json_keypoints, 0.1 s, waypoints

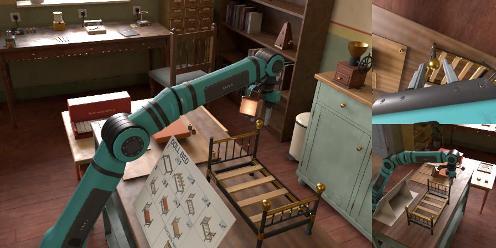R 902 -55 255, 0 0 -100, 41 -91 0, 41. Base. Camera 13 -867 889, 49 72 -49, 83 -55 3
{"arm": {"points": [902.1, -55.7, 374.8, 889.5, -27.8, 254.9, 914.7, -83.1, 254.8]}, "base": [0.0, 0.0, 0.000]}

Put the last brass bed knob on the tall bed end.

{"arm": {"points": [883.6, -26.6, 413.4, 871.7, -1.6, 292.8, 905.5, -52.1, 294.3]}, "base": [0.3, -0.9, 0.000]}
